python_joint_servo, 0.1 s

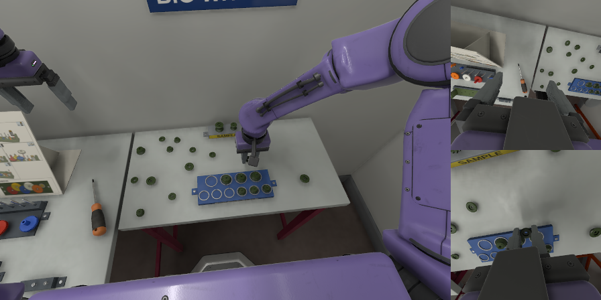R joints 136 4 23 110 -25 -39 55, 454 -119 65, 1 0 -100, 1 -100 0, 24. L joints 151 -4 -27 86 41 -83 -5, 521 386 292, 0 0 -100, 0 -100 0, 94. Torso joints 733. Base. Head -6 57. Camera 120 -7 637, 55 -5 -83, -10 -99 0
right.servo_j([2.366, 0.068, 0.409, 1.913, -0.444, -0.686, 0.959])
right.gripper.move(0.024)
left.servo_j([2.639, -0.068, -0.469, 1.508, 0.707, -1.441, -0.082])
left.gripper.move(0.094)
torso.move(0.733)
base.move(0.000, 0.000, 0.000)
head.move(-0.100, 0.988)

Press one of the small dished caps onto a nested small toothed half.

right.servo_j([2.491, 0.084, 0.346, 2.161, -0.516, -0.532, 0.962])
right.gripper.move(0.000)
left.servo_j([2.640, -0.068, -0.469, 1.510, 0.707, -1.440, -0.083])
head.move(-0.101, 0.988)
